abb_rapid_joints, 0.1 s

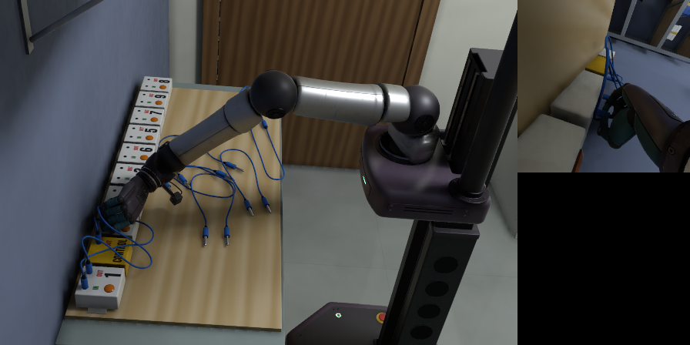R joints -17 78 -28 68 -49 -68 -27, 765 163 76, 89 22 -39, -22 97 5, 1, tips 15 35 106, 18 57 108, 6 45 63, -10 43 56, -22 42 51. Torso joints 790. Base. Camera 439 1262 1111, -2 -79 -61, -100 -3 7
MoveAbsJ [-16.9,78.0,-28.3,68.1,-49.2,-68.3,-27.0], vmax, fine, tool0;
g_MoveTo 0.6;
Set_thumb [15.4,35.3,105.9];
Set_index [18.4,56.9,108.2];
Set_middle [6.3,45.0,63.2];
Set_ring [-9.8,42.6,56.0];
Set_little [-22.2,42.0,51.4];
Set_torso [790.1];
Set_base [0.0,0.0,0.0];

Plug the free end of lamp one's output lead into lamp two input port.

MoveAbsJ [-16.6,79.4,-27.9,67.1,-48.8,-68.0,-27.5], vmax, fine, tool0;
g_MoveTo 0.0;
Set_thumb [21.4,60.8,88.0];
Set_index [24.5,33.2,89.6];
Set_middle [6.3,45.0,63.1];
Set_ring [-9.8,42.6,55.7];
Set_little [-21.9,42.1,51.5];
Set_base [-0.1,0.0,0.0];
